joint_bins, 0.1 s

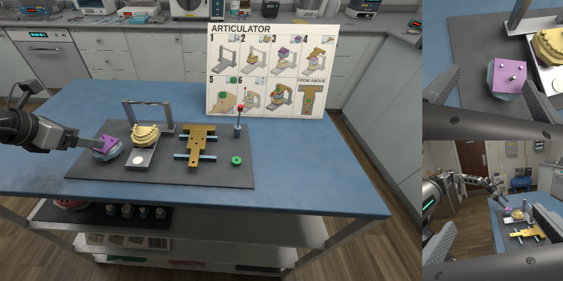R joints 10 64 22 118 -31 74 -53, 318 -222 341, 6 100 -7, 99 -6 12, 110. L joints 90 96 -101 120 -99 41 5, 429 370 81, 60 -24 -77, -37 -93 0, 90. Torso joints 420. Base. Camera 121 8 415, 70 7 -71, 10 -100 0

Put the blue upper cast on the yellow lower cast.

128 128 128 128 128 128 128 255 127 126 129 136 112 131 151 210 128 128 128 128
